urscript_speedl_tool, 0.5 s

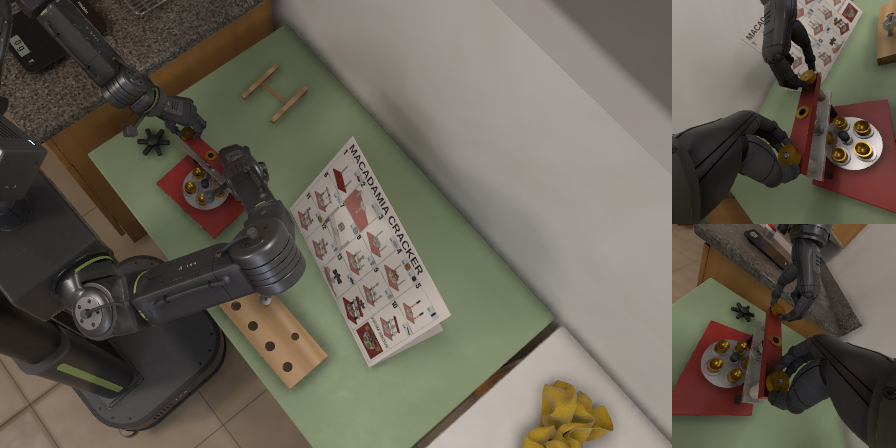R -165 1385 591, 1 100 -1, -36 1 93, 22, tips 12 21 104, 21 55 106, 5 55 105, -8 34 50, -18 33 45. L -272 1385 689, -1 100 1, -100 -1 -2, 22, tips 13 -23 104, 19 -58 105, 5 -57 105, -8 -33 51, -18 -33 46. Base. Camera 1550, 4 94 33, 100 -4 0

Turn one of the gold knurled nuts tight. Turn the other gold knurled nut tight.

speedl(in_tool([-0.002, 0.000, 0.001, -0.01, 0.00, 0.55]), a=5) # right
rq_move(234) # right
set_thumb([0.002, 0.002, 0.001]) # right
set_index([0.000, 0.000, 0.000]) # right
set_middle([0.000, 0.000, 0.000]) # right
set_ring([0.000, 0.001, -0.002]) # right
set_little([-0.001, 0.002, -0.002]) # right
speedl(in_tool([0.001, -0.001, 0.001, 0.00, 0.00, 0.55]), a=5) # left
rq_move(232) # left
set_thumb([-0.001, 0.007, 0.002]) # left
set_index([0.001, -0.004, 0.001]) # left
set_middle([0.000, -0.003, 0.002]) # left
set_ring([0.000, -0.002, -0.005]) # left
set_little([-0.001, -0.003, -0.004]) # left
set_base([0.000, 0.000, 0.000])
